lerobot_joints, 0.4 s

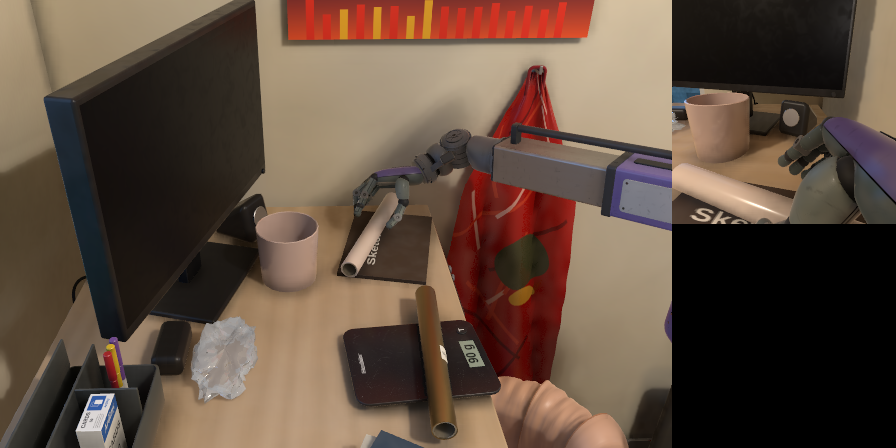R joints -46 85 204 65 -62 -38, 435 670 59, -57 39 -72, 30 92 26, 55, tips 15 12 122, 21 82 123, 4 83 123, -13 83 120, -27 84 106. Torso joints 692. Camera -685 787 699, 86 -3 -51, -3 -100 0
{"j1.pos": -45.6, "j2.pos": 84.6, "j3.pos": 203.8, "j4.pos": 64.6, "j5.pos": -62.3, "j6.pos": -37.9, "grip.pos": 59, "thumb_x.pos": 14.7, "thumb_y.pos": 12.1, "thumb_z.pos": 122.3, "index_x.pos": 20.6, "index_y.pos": 82.1, "index_z.pos": 123.4, "middle_x.pos": 3.5, "middle_y.pos": 82.7, "middle_z.pos": 123.0, "ring_x.pos": -12.5, "ring_y.pos": 83.0, "ring_z.pos": 119.5, "little_x.pos": -27.5, "little_y.pos": 84.4, "little_z.pos": 105.7, "t1.pos": 691.6}

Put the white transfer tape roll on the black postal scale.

{"j1.pos": -46.6, "j2.pos": 82.2, "j3.pos": 203.6, "j4.pos": 65.7, "j5.pos": -60.9, "j6.pos": -40.1, "grip.pos": 60, "thumb_x.pos": 14.7, "thumb_y.pos": 12.2, "thumb_z.pos": 122.3, "index_x.pos": 20.6, "index_y.pos": 82.6, "index_z.pos": 123.4, "middle_x.pos": 3.5, "middle_y.pos": 82.9, "middle_z.pos": 123.0, "ring_x.pos": -12.5, "ring_y.pos": 83.2, "ring_z.pos": 119.5, "little_x.pos": -27.4, "little_y.pos": 84.2, "little_z.pos": 105.7, "t1.pos": 691.6}
